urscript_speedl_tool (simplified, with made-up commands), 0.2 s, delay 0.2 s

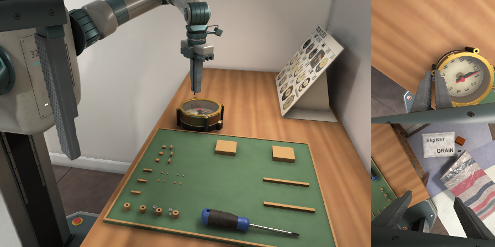R -156 161 216, 0 100 0, -74 0 -67, 92. L 37 406 1010, 0 100 0, 58 0 -81, 8. Base. Camera 508, 0 48 88, 100 0 0

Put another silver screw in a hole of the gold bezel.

right: speedl(in_tool([0.000, 0.000, 0.000, 0.00, 0.00, 0.00]), a=5)
right: rq_move(72)
left: speedl(in_tool([0.004, 0.001, 0.019, 0.00, 0.00, 0.00]), a=5)
left: rq_move(255)
set_base([0.000, 0.000, 0.00])
